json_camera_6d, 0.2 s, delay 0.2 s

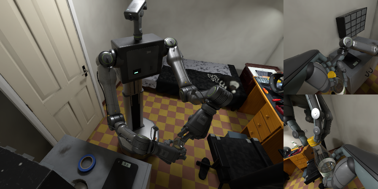R 203 295 733, 56 9 83, 71 47 -53, 52, tips 19 20 148, 28 90 149, 7 90 149, -12 51 67, -26 50 60. L 207 195 648, -24 63 74, 54 -55 64, 21, tips 22 -34 148, 28 -71 149, 7 -74 148, -12 -51 67, -26 -50 60. Camera 946, 0 -76 -65
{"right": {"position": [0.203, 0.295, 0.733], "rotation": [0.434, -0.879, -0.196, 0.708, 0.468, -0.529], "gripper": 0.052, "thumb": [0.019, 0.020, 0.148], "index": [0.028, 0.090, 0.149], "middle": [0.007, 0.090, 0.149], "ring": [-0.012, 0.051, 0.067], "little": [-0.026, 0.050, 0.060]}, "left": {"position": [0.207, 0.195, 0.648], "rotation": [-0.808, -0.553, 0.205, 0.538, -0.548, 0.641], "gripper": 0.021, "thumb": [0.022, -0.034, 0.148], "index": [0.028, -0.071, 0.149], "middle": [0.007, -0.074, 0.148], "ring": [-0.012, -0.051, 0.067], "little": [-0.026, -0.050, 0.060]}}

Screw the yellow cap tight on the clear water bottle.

{"right": {"position": [0.204, 0.295, 0.732], "rotation": [0.392, -0.905, -0.167, 0.769, 0.422, -0.480], "gripper": 0.037, "thumb": [0.017, 0.036, 0.145], "index": [0.027, 0.082, 0.148], "middle": [0.007, 0.083, 0.147], "ring": [-0.012, 0.051, 0.067], "little": [-0.025, 0.049, 0.061]}, "left": {"position": [0.207, 0.195, 0.649], "rotation": [-0.757, -0.600, 0.258, 0.612, -0.515, 0.600], "gripper": 0.005, "thumb": [0.017, -0.069, 0.134], "index": [0.025, -0.055, 0.143], "middle": [0.007, -0.059, 0.141], "ring": [-0.012, -0.051, 0.067], "little": [-0.026, -0.049, 0.060]}}
